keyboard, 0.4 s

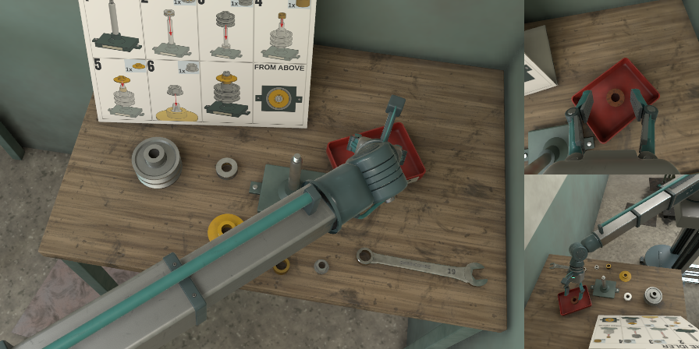R 211 925 487, 20 78 60, 95 0 -31, 62. Base. Camera 1008, 0 91 42, 100 0 0

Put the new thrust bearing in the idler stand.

> a70 r63 s8 e8
